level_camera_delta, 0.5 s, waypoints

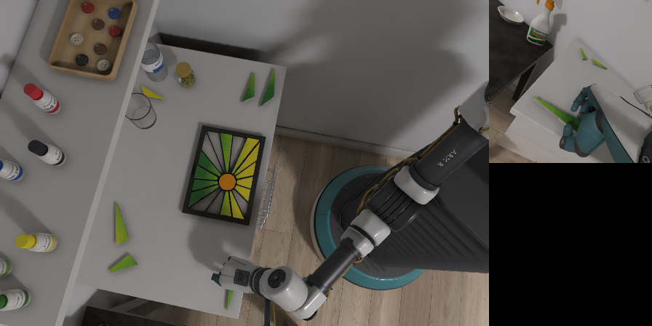R -33 1023 -55, -5 100 1, -98 -5 19, 14, tips 17 26 107, 18 67 108, 7 43 75, -10 41 66, -22 39 59. Base. Camera 1038, -1 97 25, 100 1 0

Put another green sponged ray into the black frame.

R497504500500500500501t500500500m500500500r500500500l500500500 B500500500
